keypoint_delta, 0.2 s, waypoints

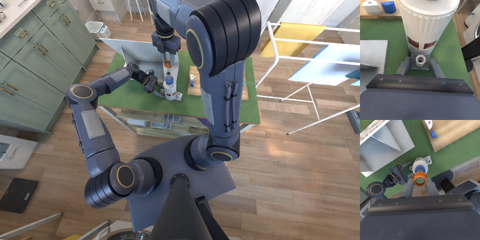R -55 424 479, 0 100 0, 86 0 -51, 34. L -119 680 485, 69 70 -17, -24 0 -97, 51. Base. Camera 698, 0 92 38, 100 0 0

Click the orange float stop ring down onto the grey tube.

R496527494530501484472500518 L500501500502501509497501490 B500500500
